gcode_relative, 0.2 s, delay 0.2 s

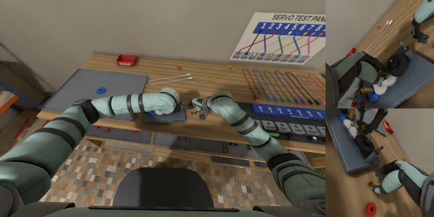R 482 -169 38, 0 0 -100, 88 48 1, 26, tips 13 20 105, 20 59 105, 5 58 105. L 481 -18 72, 0 0 -100, -100 -7 0, 9, tips 13 -28 105, 20 -49 106, 5 -48 105. Base. Head 1 48. Camera 138 0 553, 57 1 -82, 1 -100 0

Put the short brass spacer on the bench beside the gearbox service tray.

T1 G91 G1 X0.0 Y0.0 Z0.0 A0.0 B0.0 C0.0 S25.3
T2 G91 G1 X0.4 Y0.4 Z1.3 A0.0 B0.0 C0.0 S0.0
T2 M100 (middle) 0.1 -1.2 -0.3
